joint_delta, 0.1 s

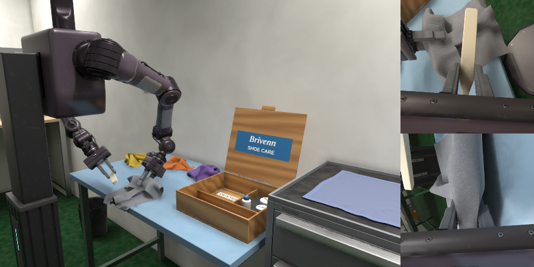R joints 71 -7 -136 53 -65 49 -119, 312 -29 35, -71 0 -71, 71 0 -71, 26. L joints 45 69 -121 122 10 -7 -20, 233 96 80, 23 -69 -68, -78 29 -56, 23. Torso joints 861. Base. Camera -363 -1035 523, 71 68 -21, 69 -72 0

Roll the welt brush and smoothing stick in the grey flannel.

R500500501501500499501490 L463431504458556511446478 B500500500
